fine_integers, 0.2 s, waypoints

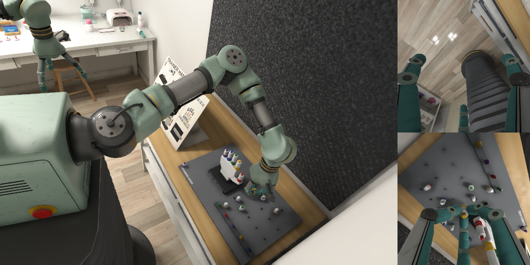R -20 -649 138, 0 0 -100, 73 68 -1, 10, tips 0 -13 145, 11 7 145, -11 6 144. L 482 -13 336, 0 0 -100, 0 -100 0, 142, tips 0 82 147, 71 -41 147, -71 -41 147. Base. Camera -326 -276 820, 65 -26 -71, -27 -96 11
-1985,-64881,13757,-12592,-28761,83,982,0,-1292,14461,1141,716,14479,-1061,630,14428,48245,-1304,33618,-31395,-15,38,14210,0,8201,14657,7109,-4105,14653,-7109,-4104,14653,0,0,0

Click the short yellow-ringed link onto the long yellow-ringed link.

1643,-63772,19506,-14953,-27660,-15,2954,0,1502,12464,-2275,-1470,11178,2317,-1284,11239,48205,-1326,33644,-31412,-1,9,14210,0,8202,14656,7110,-4105,14653,-7109,-4104,14653,0,1,2
